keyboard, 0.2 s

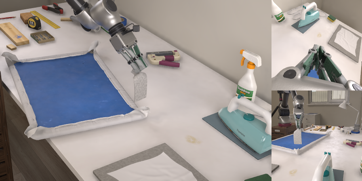R 49 781 1515, 57 72 -39, -58 1 -82, 4. Camera 998, 2 51 86, 100 -4 0

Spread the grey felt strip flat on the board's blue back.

> a54 r2 w12 i2 e1 j3 x4
